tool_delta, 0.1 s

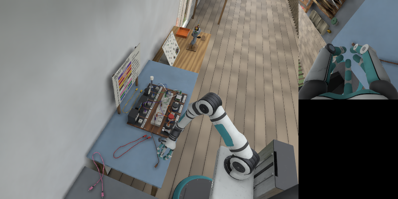R 150 1296 575, -43 69 -58, 42 72 56, 28, tips 0 -22 147, 20 -7 147, 13 17 147, -13 18 146, -21 -7 147. Base. Camera 2196, 3 76 65, 100 -4 0

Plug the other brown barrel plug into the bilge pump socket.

R500514513500500500499t500500500i500500500m500500500r500500500l500501499 B500500500
